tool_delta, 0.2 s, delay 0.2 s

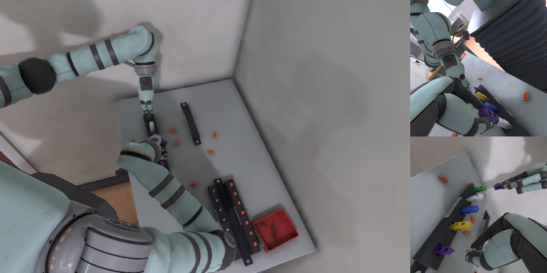R -57 783 416, 42 91 3, -7 0 100, 0, tips 12 31 105, 13 48 105, 6 36 61. L -121 734 549, 0 100 0, -20 0 98, 5, tips 13 -26 105, 14 -50 106, 5 -38 53. Base. Camera 865, 7 85 53, 100 -9 0

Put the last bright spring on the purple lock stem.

R512490498500500499500t500502500i500499500m500500501 L500500500500500500495t501492498i500508497m500500500 B500500500
